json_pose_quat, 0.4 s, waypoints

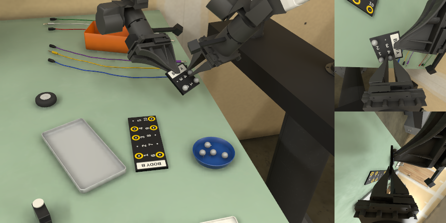R 448 -73 97, -15 84 -52, -28 47 84, 5. L 412 -57 96, 30 -48 -83, 28 -79 55, 13. Camera 776 644 563, -32 -73 -60, -93 38 3
{"right": {"position": [0.448, -0.073, 0.097], "rotation": [0.006, -0.161, 0.858, 0.488], "gripper": 0.005}, "left": {"position": [0.412, -0.057, 0.096], "rotation": [0.274, 0.939, 0.178, 0.108], "gripper": 0.013}}

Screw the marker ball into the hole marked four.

{"right": {"rotation": [0.007, -0.161, 0.858, 0.488], "gripper": 0.000}, "left": {"rotation": [0.272, 0.943, 0.157, 0.113], "gripper": 0.028}}
